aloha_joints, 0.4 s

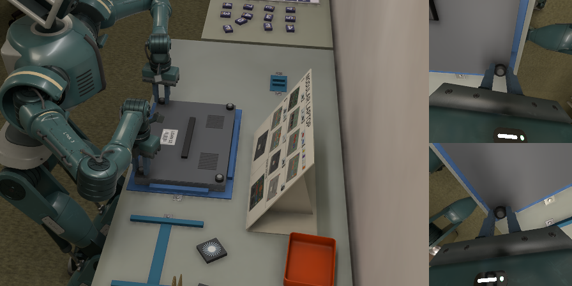R joints 86 48 -97 137 -100 85 -163, 292 -145 48, 0 0 -100, 96 -29 0, 24. L joints 76 60 -87 141 -101 90 164, 285 197 48, 0 0 -100, -99 12 0, 25. Torso joints 335. Base. Camera 640 -1397 1220, -9 76 -64, 99 13 2
[1.324, 1.055, -1.520, 2.458, -1.772, 1.563, 2.854, 0.22, 1.501, 0.832, -1.698, 2.397, -1.738, 1.482, -2.839, 0.22, 0.335, 0.000, 0.000, 0.000]

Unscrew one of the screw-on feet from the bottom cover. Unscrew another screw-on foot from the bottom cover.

[1.319, 1.054, -1.516, 2.457, -1.776, 1.565, 2.907, 0.20, 1.502, 0.826, -1.700, 2.399, -1.742, 1.482, -2.885, 0.19, 0.335, 0.000, 0.000, 0.000]
